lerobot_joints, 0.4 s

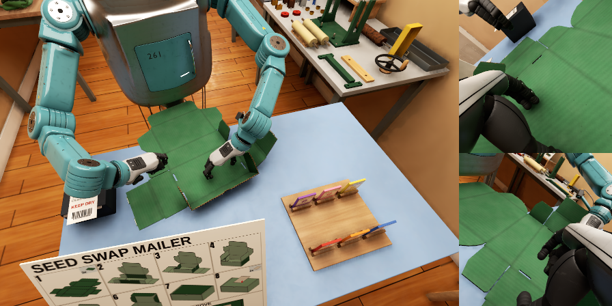R joints 56 33 -34 78 92 -101 -63, 480 -205 85, -21 6 -98, -12 99 8, 36, tips 16 12 111, 16 82 113, 6 44 74. L joints 77 16 -84 64 101 -56 -52, 533 3 16, -4 -1 -100, 0 100 -1, 75, tips 16 -1 124, 21 -90 126, 5 -91 124. Torso joints 255. Base. Camera 887 -162 667, -50 28 -82, 49 87 0
{"right_j1.pos": 56.2, "right_j2.pos": 33.4, "right_j3.pos": -34.0, "right_j4.pos": 77.5, "right_j5.pos": 92.4, "right_j6.pos": -101.0, "right_j7.pos": -62.8, "right_grip.pos": 37, "right_thumb_x.pos": 15.6, "right_thumb_y.pos": 11.8, "right_thumb_z.pos": 111.4, "right_index_x.pos": 15.6, "right_index_y.pos": 82.0, "right_index_z.pos": 112.9, "right_middle_x.pos": 6.0, "right_middle_y.pos": 43.6, "right_middle_z.pos": 74.3, "left_j1.pos": 77.3, "left_j2.pos": 16.0, "left_j3.pos": -83.6, "left_j4.pos": 64.4, "left_j5.pos": 101.4, "left_j6.pos": -56.2, "left_j7.pos": -52.2, "left_grip.pos": 78, "left_thumb_x.pos": 16.2, "left_thumb_y.pos": -0.9, "left_thumb_z.pos": 123.8, "left_index_x.pos": 21.3, "left_index_y.pos": -90.1, "left_index_z.pos": 125.7, "left_middle_x.pos": 4.7, "left_middle_y.pos": -90.8, "left_middle_z.pos": 123.9, "t1.pos": 255.4, "forward.pos": 0.0, "left.pos": 0.0, "turn_left.pos": 0.0}

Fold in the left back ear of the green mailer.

{"right_j1.pos": 42.0, "right_j2.pos": 39.4, "right_j3.pos": -32.8, "right_j4.pos": 90.8, "right_j5.pos": 91.9, "right_j6.pos": -94.0, "right_j7.pos": -62.5, "right_grip.pos": 37, "right_thumb_x.pos": 15.5, "right_thumb_y.pos": 11.8, "right_thumb_z.pos": 111.4, "right_index_x.pos": 15.6, "right_index_y.pos": 82.0, "right_index_z.pos": 112.9, "right_middle_x.pos": 6.2, "right_middle_y.pos": 43.2, "right_middle_z.pos": 75.0, "left_j1.pos": 76.2, "left_j2.pos": 15.4, "left_j3.pos": -83.7, "left_j4.pos": 62.1, "left_j5.pos": 101.7, "left_j6.pos": -56.4, "left_j7.pos": -54.0, "left_grip.pos": 76, "left_thumb_x.pos": 15.2, "left_thumb_y.pos": -3.7, "left_thumb_z.pos": 124.4, "left_index_x.pos": 21.1, "left_index_y.pos": -90.3, "left_index_z.pos": 125.6, "left_middle_x.pos": 4.1, "left_middle_y.pos": -91.2, "left_middle_z.pos": 125.1, "t1.pos": 254.6, "forward.pos": 0.2, "left.pos": 0.0, "turn_left.pos": 0.0}
